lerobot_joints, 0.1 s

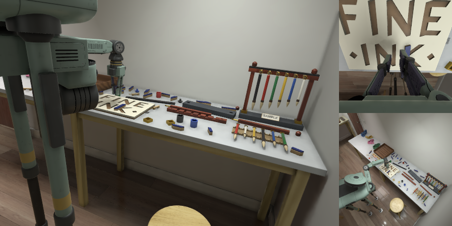R joints -90 108 91 93 72 88 -24, 626 356 903, 0 0 -100, 36 -93 0, 20. Torso joints 618. Base. Camera -57 -632 1243, 71 60 -36, 67 -74 8
{"j1.pos": -89.6, "j2.pos": 107.8, "j3.pos": 90.5, "j4.pos": 93.1, "j5.pos": 72.4, "j6.pos": 88.5, "j7.pos": -24.1, "grip.pos": 17, "t1.pos": 618.0, "forward.pos": 0.0, "left.pos": 0.0, "turn_left.pos": 0.0}

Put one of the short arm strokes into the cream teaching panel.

{"j1.pos": -89.6, "j2.pos": 107.8, "j3.pos": 90.5, "j4.pos": 93.1, "j5.pos": 72.4, "j6.pos": 88.5, "j7.pos": -24.1, "grip.pos": 17, "t1.pos": 618.0, "forward.pos": 6.9, "left.pos": 22.7, "turn_left.pos": 0.4}
